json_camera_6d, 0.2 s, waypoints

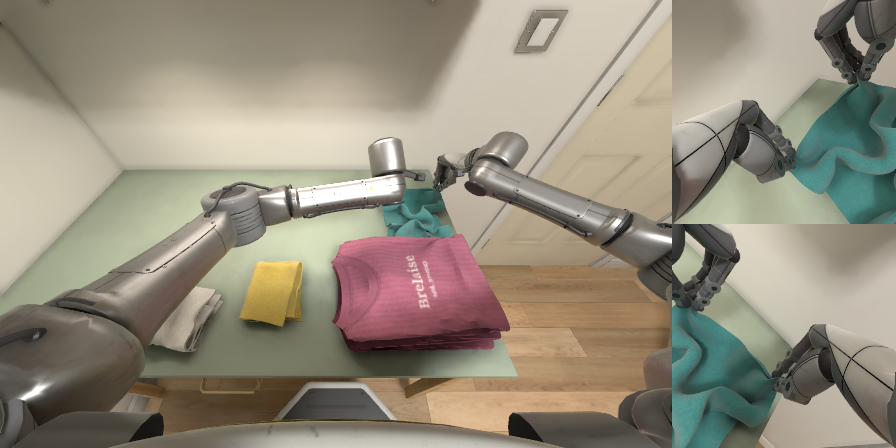R 332 -125 752, 0 57 82, -24 -80 55, 0, tips 17 39 134, 25 53 135, 2 51 135, -11 48 130. L 154 -115 745, 0 56 83, -24 80 -55, 0, tips 16 -36 134, 24 -50 134, 3 -50 134, -11 -50 131. Base. Head 0 49. Camera 1328, 0 -66 -76
{"right": {"position": [0.332, -0.125, 0.752], "rotation": [-0.971, 0.199, -0.135, -0.240, -0.801, 0.549], "gripper": 0.000, "thumb": [0.017, 0.039, 0.134], "index": [0.025, 0.053, 0.135], "middle": [0.002, 0.051, 0.135], "ring": [-0.011, 0.048, 0.130]}, "left": {"position": [0.154, -0.115, 0.745], "rotation": [0.971, 0.197, -0.136, -0.240, 0.803, -0.546], "gripper": 0.000, "thumb": [0.016, -0.036, 0.134], "index": [0.024, -0.050, 0.134], "middle": [0.003, -0.050, 0.134], "ring": [-0.011, -0.050, 0.131]}, "base": [0.000, 0.000, 0.000], "head": [0.000, 0.851]}

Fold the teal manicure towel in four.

{"right": {"position": [0.334, -0.139, 0.736], "rotation": [-0.971, 0.205, -0.126, -0.240, -0.825, 0.511], "gripper": 0.000, "thumb": [0.020, 0.072, 0.118], "index": [0.019, 0.032, 0.125], "middle": [0.006, 0.042, 0.129], "ring": [-0.011, 0.052, 0.131]}, "left": {"position": [0.141, -0.132, 0.732], "rotation": [0.971, 0.204, -0.126, -0.240, 0.827, -0.508], "gripper": 0.000, "thumb": [0.020, -0.068, 0.119], "index": [0.019, -0.033, 0.125], "middle": [0.005, -0.041, 0.129], "ring": [-0.011, -0.051, 0.131]}, "base": [0.000, 0.000, 0.000], "head": [-0.003, 0.851]}
